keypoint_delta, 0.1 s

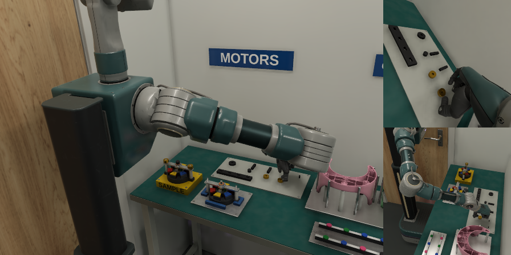R 312 712 1072, 0 100 0, 1 0 100, 20, tips 17 22 106, 17 71 107, 6 43 74, -9 40 66, -21 39 60. Base. Camera 737, -3 41 91, 100 7 0

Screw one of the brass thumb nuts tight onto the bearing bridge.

R499507500500500504500500495t499500500i500500500m500500500r500500500l500500500 B500500500
